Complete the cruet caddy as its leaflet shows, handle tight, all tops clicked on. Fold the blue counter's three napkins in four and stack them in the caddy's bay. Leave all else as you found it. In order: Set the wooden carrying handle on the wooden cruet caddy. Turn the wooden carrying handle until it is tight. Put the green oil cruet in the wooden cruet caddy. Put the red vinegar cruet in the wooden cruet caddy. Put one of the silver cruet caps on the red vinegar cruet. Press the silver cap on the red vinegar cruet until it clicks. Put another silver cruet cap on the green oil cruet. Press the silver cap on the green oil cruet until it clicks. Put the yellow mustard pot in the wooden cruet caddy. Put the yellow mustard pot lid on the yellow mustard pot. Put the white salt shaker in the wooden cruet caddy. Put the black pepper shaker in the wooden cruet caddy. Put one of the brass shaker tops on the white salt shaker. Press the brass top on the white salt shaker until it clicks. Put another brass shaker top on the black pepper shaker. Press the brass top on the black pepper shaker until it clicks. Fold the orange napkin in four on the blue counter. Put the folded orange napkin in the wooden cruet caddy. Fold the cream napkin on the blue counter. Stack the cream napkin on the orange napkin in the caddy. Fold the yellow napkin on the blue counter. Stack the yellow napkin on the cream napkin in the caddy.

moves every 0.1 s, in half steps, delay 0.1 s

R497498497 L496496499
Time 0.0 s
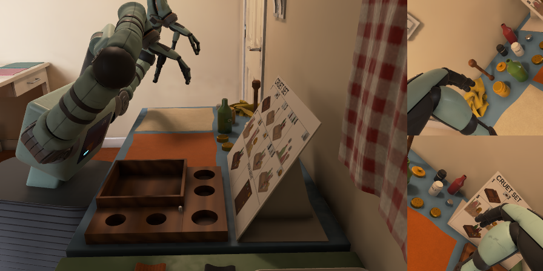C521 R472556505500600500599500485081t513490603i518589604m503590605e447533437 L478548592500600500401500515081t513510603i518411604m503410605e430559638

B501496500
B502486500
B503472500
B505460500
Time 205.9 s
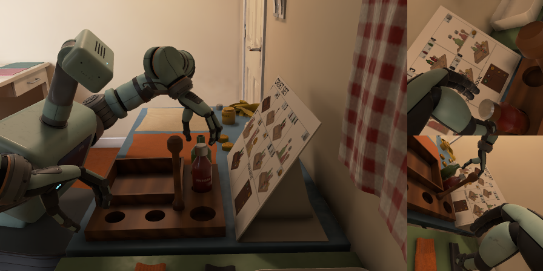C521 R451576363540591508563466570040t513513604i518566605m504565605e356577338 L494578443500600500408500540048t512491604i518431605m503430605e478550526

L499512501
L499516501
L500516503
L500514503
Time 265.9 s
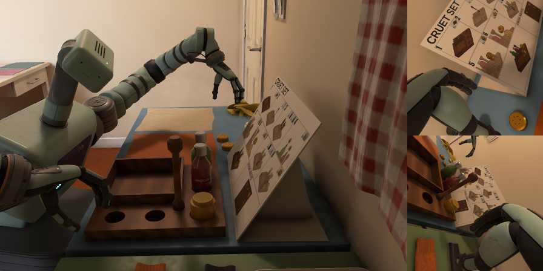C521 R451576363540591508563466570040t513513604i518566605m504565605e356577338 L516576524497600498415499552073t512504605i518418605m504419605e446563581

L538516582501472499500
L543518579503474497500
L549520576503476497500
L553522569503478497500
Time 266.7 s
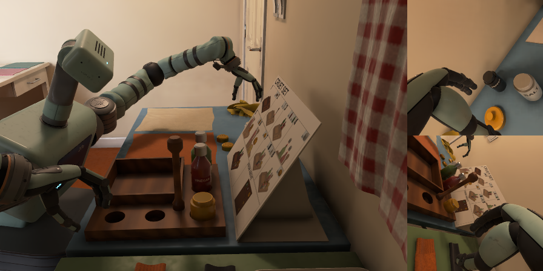C521 R451576363540591508563467570040t513513604i518566605m504565605e356577338 L537587557499600499402500518073t512504605i518418605m504419605e448568581

L531548522501496499500
L523546511501498499500e513510493
L516540504
L510528501
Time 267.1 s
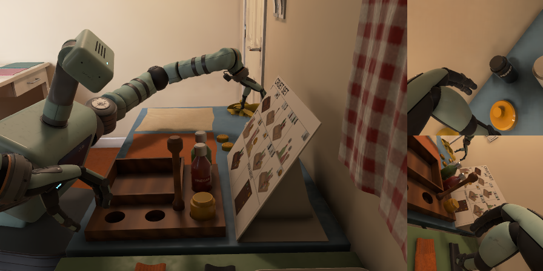C521 R451576363540591508563467570040t513513604i518566605m504565605e356577338 L544598561500600500401500515073t512504605i518418605m504419605e451570580

L504518501
L501508501
hold
L499496499
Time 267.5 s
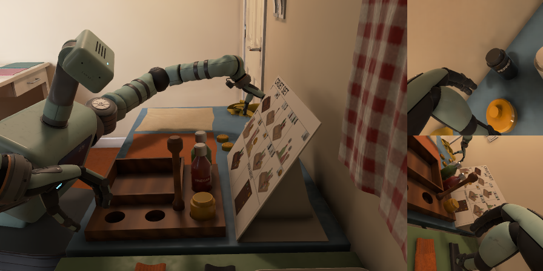C521 R451576363540591508563467570040t513513604i518566605m504565605e356577338 L545602562500600500401500515073t512504605i518418605m504419605e451571580

hold
hold
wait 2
L497496497
hold
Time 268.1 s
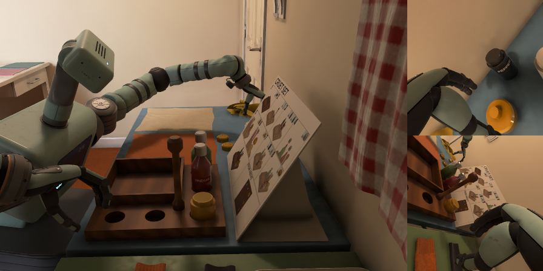C521 R451576363540591508563467570040t513513604i518566605m504565605e356577338 L545602561500600500401500515073t512504605i518418605m504419605e451571580

hold
hold
L497504500t500495500i500505500m500505500
L497510500t500490500i500511500m500511500
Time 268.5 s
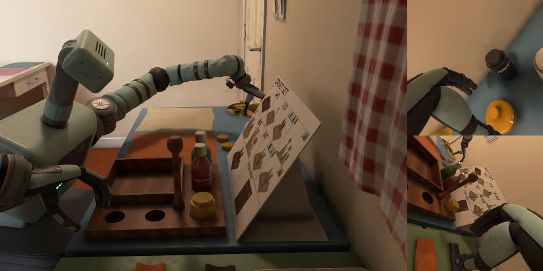C521 R451576363540591508563467570040t513513604i518566605m504565605e356577338 L545602561500600500401500515071t513503605i518419605m504419605e451571580

L497512500t500489500i500512500m500512500
L497512500t500490500i500511500m500512500
L497512500t500490500i500512500m500512500
L497512500t500490500i500505500m500505500
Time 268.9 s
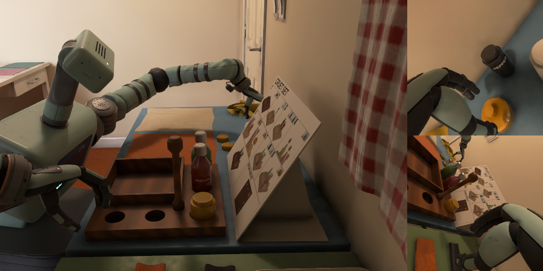C521 R451576363540591508563467570040t513513604i518566605m504565605e356577338 L545606561500600500401500515044t513490605i518434606m504434605e451572580

L497512500t500492500i500505500m500505500
L497512500t500499499i500503499
L497510500t501493499i500509499m500506499
L497508500t500499500i500501500m500501500
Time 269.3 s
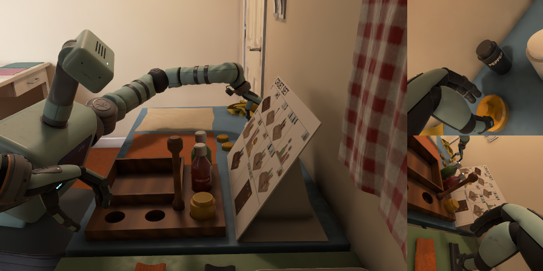C521 R451576363540591508563467570040t513513604i518566605m504565605e356577338 L545609561500600500401500515031t513484604i518440605m504439605e450573581

L497508500t500492499i500504500m500502500
L500508500t500501500i500497500m500498500
L500506500t500501500i500498500m500499500
L497504500
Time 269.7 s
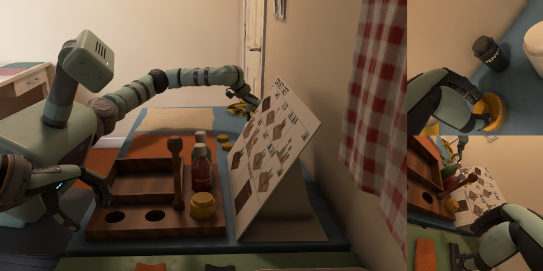C521 R451576363540591508563467570040t513513604i518566605m504565605e356577338 L545611561500600500401500515028t513480604i518441605m504440605e450573581

L497502500
hold
hold
Lt500495500i500504500m500505500
hold
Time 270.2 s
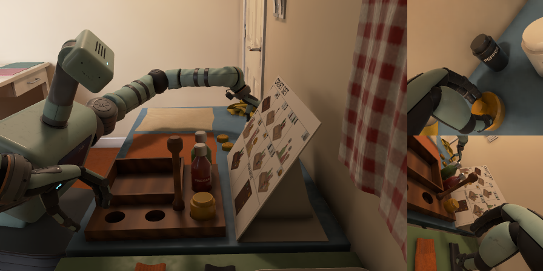C521 R451576363540591508563467570040t513513604i518566605m504565605e356577338 L545612561500600500401500515029t513481604i518440605m504440605e450573581

Lt499500500i500504500
Lt500502500i500504500m500505500
Li500504500m500505500
Li500504500m500505500
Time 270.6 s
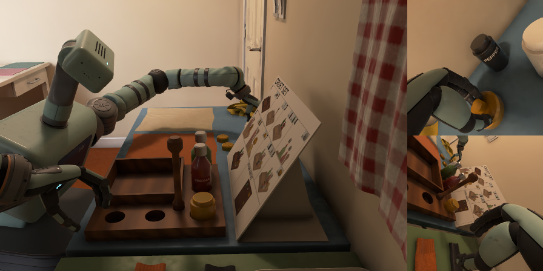C521 R451576363540591508563467570040t513513604i518566605m504565605e356577338 L545612561500600500401500515023t513481604i518445605m504447605e450573581

Li500504500m500505500
Li500504500m500505500
L497498500i500505500m500505500
Li500505500
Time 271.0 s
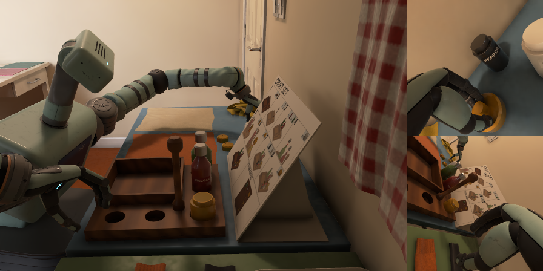C521 R451576363540591508563467570040t513513604i518566605m504565605e356577338 L545612561500600500401500515019t513482605i518450605m504452605e450573581

Li500505500m500499500
Li500505500
Li500505500
Lt500495499i500502499m500502499
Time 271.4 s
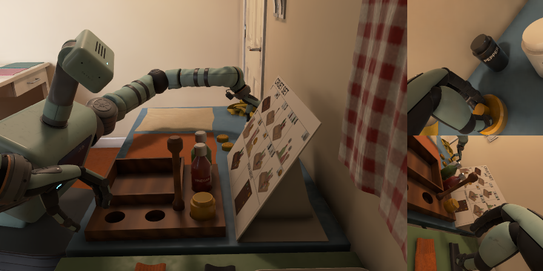C521 R451576363540591508563466570040t513513604i518566605m504565605e356577338 L545612561500600500401500515016t513482605i518455606m504451605e450573581

Lt501489498i499505497m500505498
Lt501484497i499507496m500507498
hold
Lt501491498i500506497m500503499
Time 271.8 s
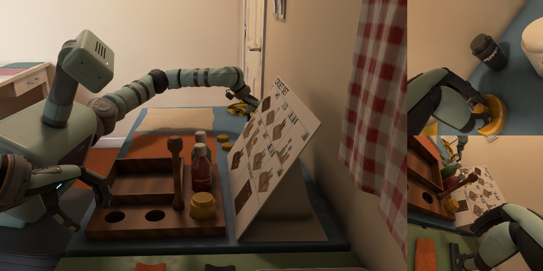C521 R451576363540591508563467570040t513513604i518566605m504565605e356577338 L545612561500600500401500515011t513478604i517455605m504455605e450573581

Li500507498
hold
hold
L496486501
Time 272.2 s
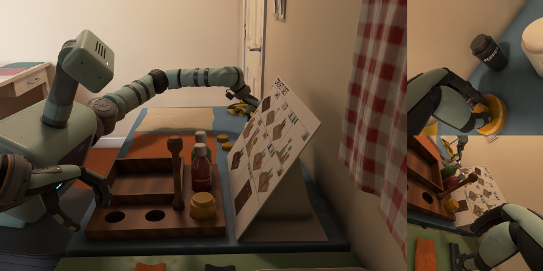C521 R451576363540591508563467570040t513513604i518566605m504565605e356577338 L545612561500600500401500515011t513478604i518456605m503455605e450573581

L494472500
L492454500
L490440499
L483428492500504500500
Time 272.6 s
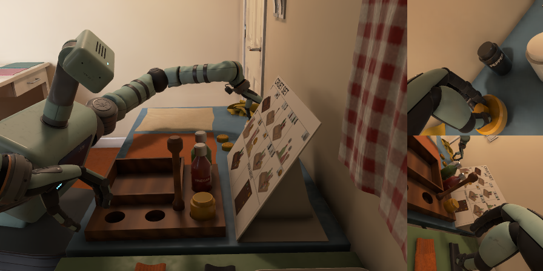C521 R451576363540591508563467570040t513513604i518566605m504565605e356577338 L544604561500600500401500515011t513478604i518456605m503455605e450571581

L476422479500510500500
L466430461500518500500t501490498m500504499
L458444448500524500500t501488497i499507496m500504498
L454456438500526500500t501487497i499508496
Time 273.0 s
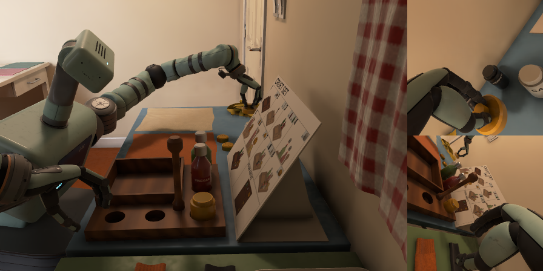C521 R451576363540591508563467570040t513513604i518566605m504565605e356577338 L537589553500600500404500528010t513478604i518456605m503455605e448568581

L451464433500528500500
L451466433500530500500
L451468430499532501500m501504498
L451470430499532501500
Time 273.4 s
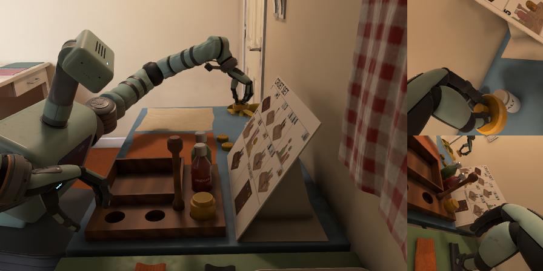C521 R451576363540591508563467570040t513513604i518566605m504565605e356577338 L527582538500600500412500548010t513478604i518456605m503455604e446566581

L451470430499532501500
L454470427499532501500
L457470427499532501500e522490483
L460472424499532501500
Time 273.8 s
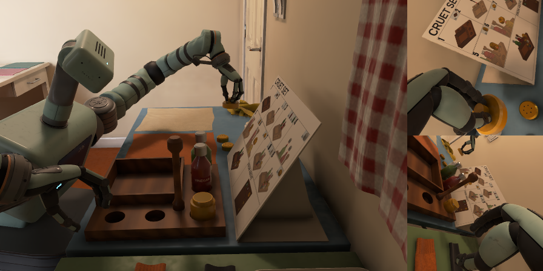C521 R451576363540591508563467570040t513513604i518566605m504565605e356577338 L517576523500600501426500568010t513478604i518456605m504455604e449564579

L461476420499532501500
L465480421499532501500
L467480420500532500500
L471482418500532500500t501488497i499506498
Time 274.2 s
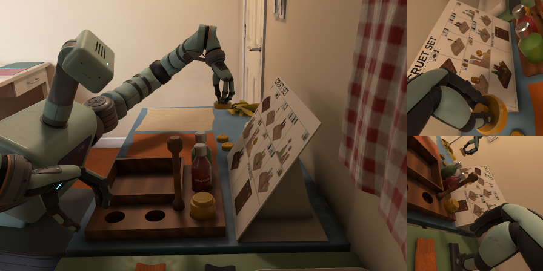C521 R451576363540591508563467570040t513513604i518566605m504565605e356577338 L510572505500600501445499584010t513478604i518456605m504455604e457563573

L474484418497532500500t501491498i499504499
L478486417497532500500m500504498
L479488415500532500500i499505498
L483492414500532500500t500491498
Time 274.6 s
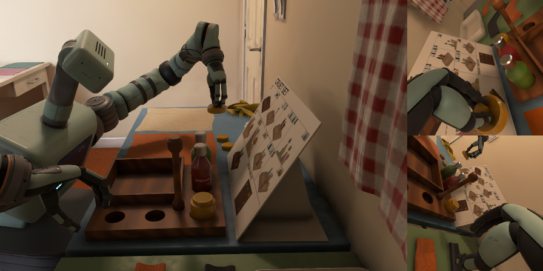C521 R451576363540591508563467570040t513513604i518566605m504565605e356577338 L505569486500600501467499595011t513478604i518455605m504455604e468562562

L485494415497532500500
L485492415497532500500
L486492414500532500500
L488494415500530500500
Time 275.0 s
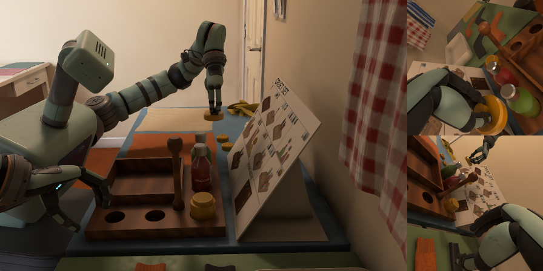C521 R451576363540591508563467570040t513513604i518566605m504565605e356577338 L502568466500600501492499600011t513478604i518455605m504455604e477562546

L488496415499530499500t500489497i499506497
L486498417499528499500t500487497i499507497m500505498
L486498417499524499500i499508497
L486500417497520500500
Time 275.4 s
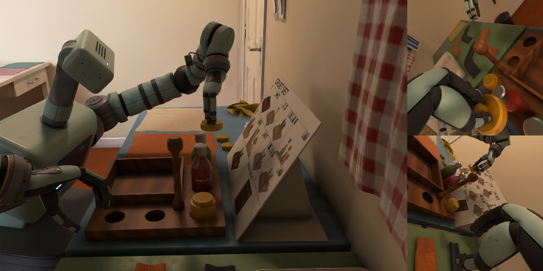C521 R451576363540591508563467570040t513513604i518566605m504565605e356577338 L500568447500600501513499599010t513478604i518455605m504455605e482561527

L488504415497516500500m500505497
L488508415499514499500
L488510418499512499500
L486520422499510499500
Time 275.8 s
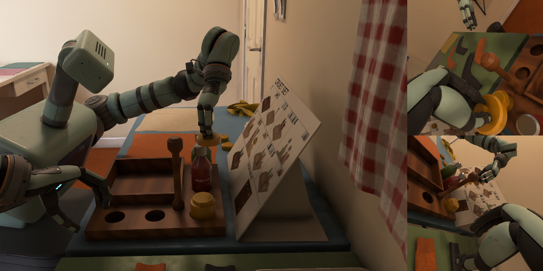C521 R451576363540591508563467570040t513513604i518566605m504565605e356577338 L498570427499600500525500597010t513478604i518456605m503456604e482561508

L486532431499508499500
L487546451e498524465
L486558472
L490556487
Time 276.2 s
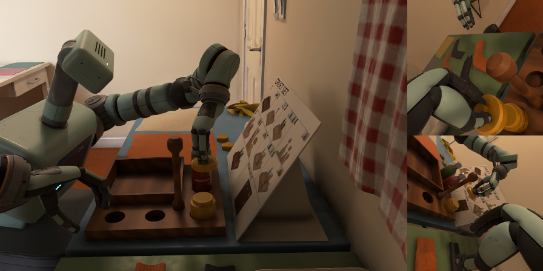C521 R451576363540591508563466570040t513513604i518566605m504565605e356577338 L495581415500600500529500596010t513478605i518456605m503456604e482566499

L494548494
L496538499
L496530501
L497524503
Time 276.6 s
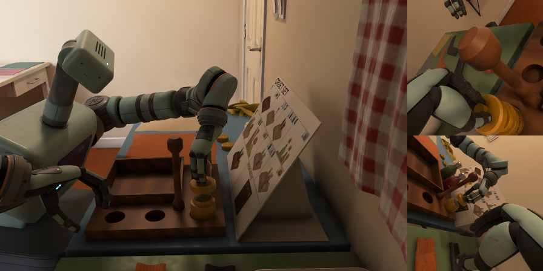C521 R451576363540591508563466570040t513513604i518566605m504565605e356577338 L494591414500600500529500596010t513478605i518456605m503456604e483572500

L497516503t499487496i499507497
L499508504
hold
hold
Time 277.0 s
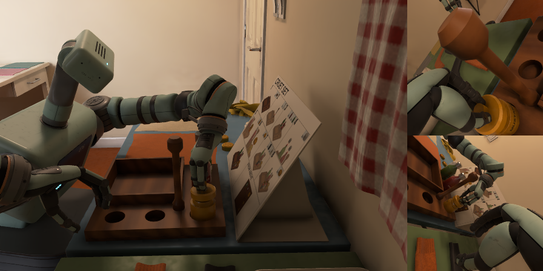C521 R451576363540591508563466570040t513513604i518566605m504565605e356577338 L494594414500600500529500596010t513478604i517455605m503455604e484574501

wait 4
L499496504
hold
hold
L497496503
hold
L497498500
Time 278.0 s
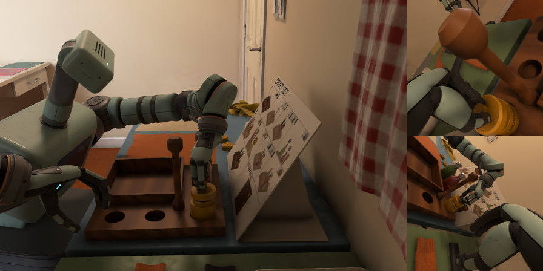C521 R451576363540591508563466570040t513513604i518566605m504565605e356577338 L494593414500600500528500596010t513478604i517455605m503455604e484574501

L496500499
L494500497500500503500
L494500497
L496502499
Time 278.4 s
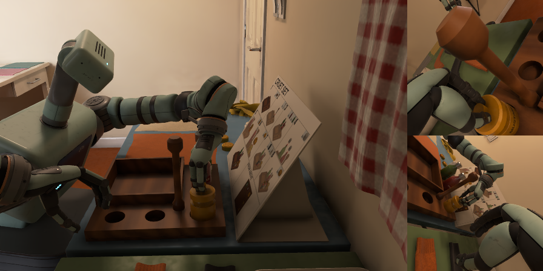C521 R451576363540591508563466570040t513513604i518566605m504565605e356577338 L494594413499600500528500596010t513478604i517455605m503455604e484575500

L499504501
L497504503
L497504503
hold
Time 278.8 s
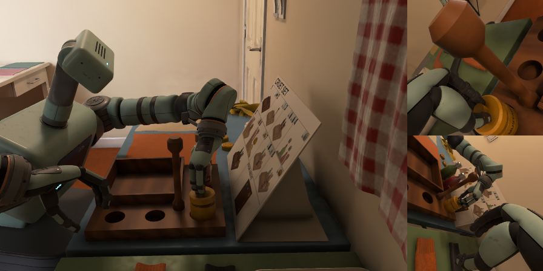C521 R451576363540591508563466570040t513513604i518566605m504565605e356577338 L494596413499600500529500596010t513478604i517455605m503455604e484576501

hold
Lt498487496i500507497m501506497
hold
L499498501
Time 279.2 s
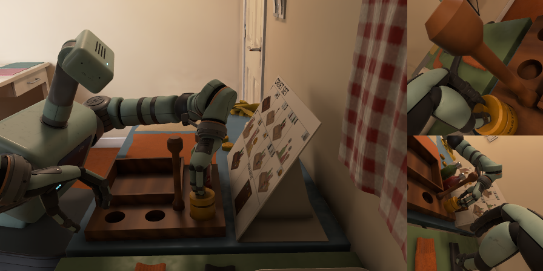C521 R451576363540591508563466570040t513513604i518566605m504565605e356577338 L494596413499600500529500596010t512478604i517456605m504455604e484576501

L499502501
L497504503t500487497i500505498
L497506503
L497506503
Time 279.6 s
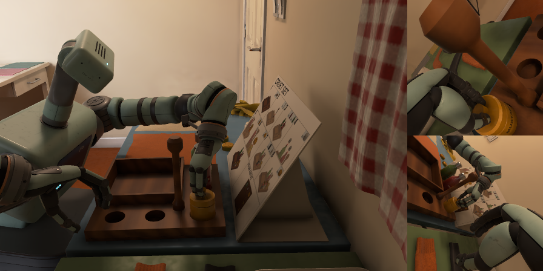C521 R451576363540591508563466570040t513513604i518566605m504565605e356577338 L494597413499600500528500596010t511478604i518456605m504455604e484576501

hold
hold
L499508501t502486496
L499510501
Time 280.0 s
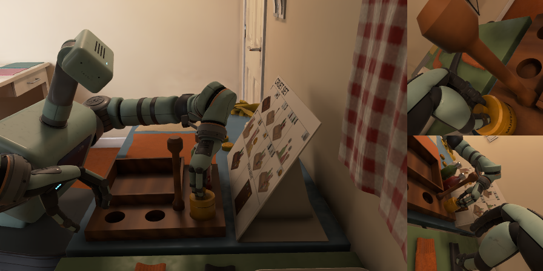C521 R451576363540591508563466570040t513513604i518566605m504565605e356577338 L494597413499600500528500596010t511478604i518456605m504455604e484577501

L499512501
L499514501
L499516501t503486497i499507497m499504499
L499518501
L500522503
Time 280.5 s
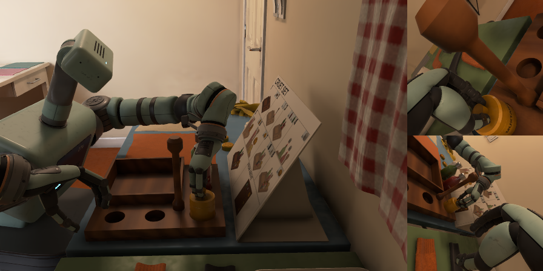C521 R450576363540591508563466570040t513513604i518566605m504565605e356577338 L493597413499600500528500596010t511478604i517457604m503455604e484577500

L500524503
hold
hold
L500520503
L500514503
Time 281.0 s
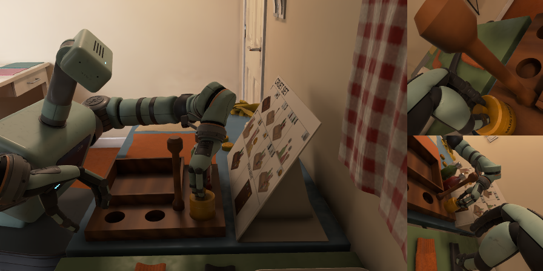C521 R450576363540591508563466570040t513513604i518566605m504565605e356577337 L493597413499600500528500596010t510478604i517457604m503455604e484577500

L500508503
L500504503
L499498501
L499492501
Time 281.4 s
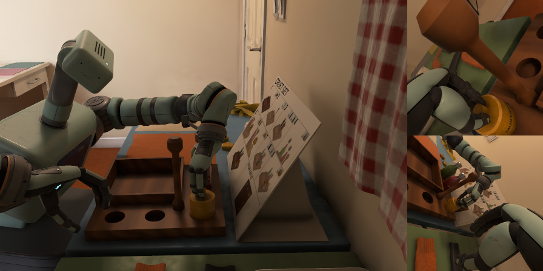C521 R451576363540591508563466570040t513513604i518566605m504565605e356577337 L494597413499600501529500596010t511478604i517456605m503455605e484577500

L497488503
L497486503t501489497i500506497m501503498
L497488503t500488497i499508497m501504498
hold
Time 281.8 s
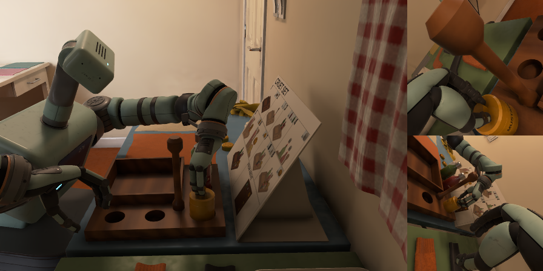C521 R451576363540591508563466570040t513513604i518566605m504565605e356577338 L494596413499600500528500596010t512478604i518456605m503454605e484576500

Li499508497
hold
hold
hold
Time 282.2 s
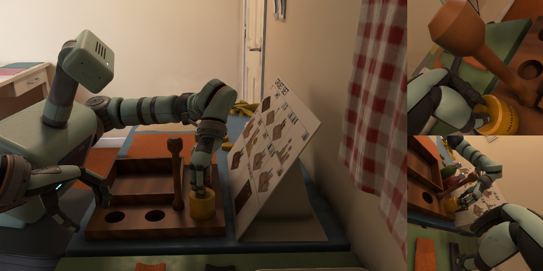C521 R451576363540591508563466570040t513513604i518566605m504565605e356577338 L494596413499600500528500596010t512478604i517456605m503454605e484576500

L497500503
L497502503
L499504504
L497504503
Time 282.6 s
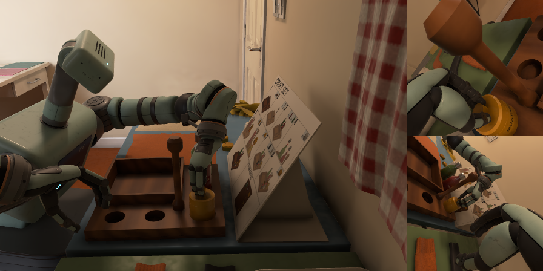C521 R451576363540591508563466570040t513513604i518566605m504565605e356577338 L494597413499600500528500596010t512478604i517456605m503454605e484576501

L499500501
L499498501t499490497i500507497
Lt499492498i500505498m500504498
hold
Lt499491498
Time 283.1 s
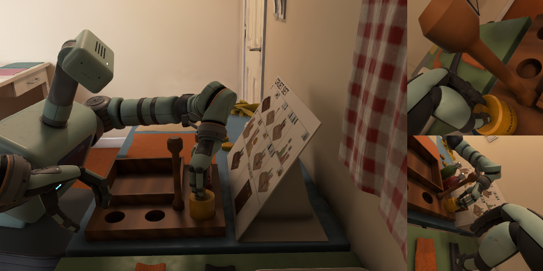C521 R451576363540591508563466570040t513513604i518566605m504565605e356577338 L493597413499600500528500596010t512478604i518456605m503455605e484577501

Lm500503499
hold
L499500501
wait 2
Lt499495499i499502499m500502499
Lt501500500i500501500m500500501
Lt500501500i500499500m500499500
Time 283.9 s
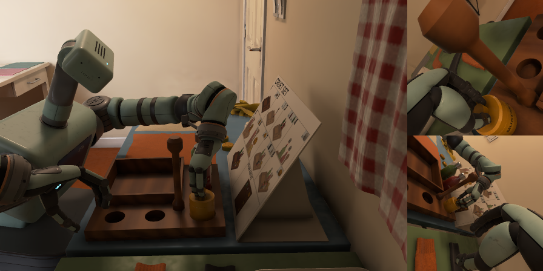C521 R451576363540591508563466570040t513513604i518566605m504565605e356577338 L493597413499600500528500596011t512479604i518456605m503455605e484577501

Lt500502500i500498500m500498500
Lt500502500i500497500m500496500
Lt499503500i500497500m500496500
Lt499508500i500487500m500487500
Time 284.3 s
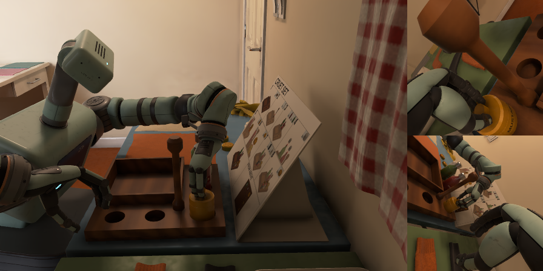C521 R451576363540591508563466570040t513513604i518566605m504565605e356577338 L493597413499600500528500596016t513481604i518453605m503452605e484577501

Lt500513500i500484500m500484500
Lt500513499i500485500
Lt501511499i500489500
Lt500502500i500496500
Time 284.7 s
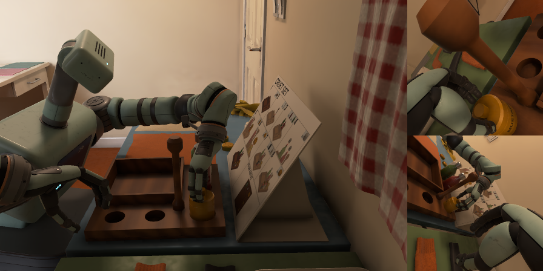C521 R451576363540591508563466570040t513513604i518566605m504565605e356577338 L494597413499600500528500596044t513493604i518437605m503437605e484577501

Lt500496500i500499500
Lt500493501
Lt500493500i500501500
Lt500494500
